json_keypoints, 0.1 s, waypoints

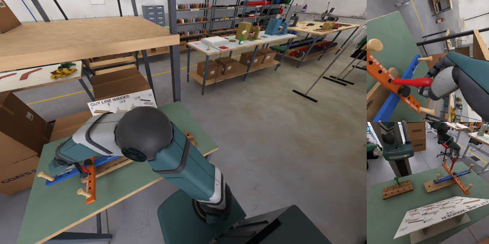R 454 490 207, 50 -4 -87, 7 100 0, 12, tips 15 28 124, 15 65 125, 7 45 62. Base. Head -25 47. Camera 12 139 753, 62 -29 -73, -43 -90 0
{"arm": {"points": [394.6, 494.3, 310.7, 453.2, 474.1, 206.7, 455.5, 505.7, 206.7], "thumb": [15.4, 28.3, 124.3], "index": [15.3, 64.9, 125.1], "middle": [6.6, 44.9, 62.4]}, "base": [0.0, 0.0, 0.000], "head": [-0.445, 0.815]}

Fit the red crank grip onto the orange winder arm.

{"arm": {"points": [394.5, 494.5, 304.4, 453.7, 479.9, 200.5, 455.2, 499.9, 200.5], "thumb": [16.3, 40.3, 121.3], "index": [17.0, 52.9, 121.8], "middle": [6.6, 45.0, 62.3]}, "base": [0.3, 0.0, 0.000], "head": [-0.442, 0.815]}
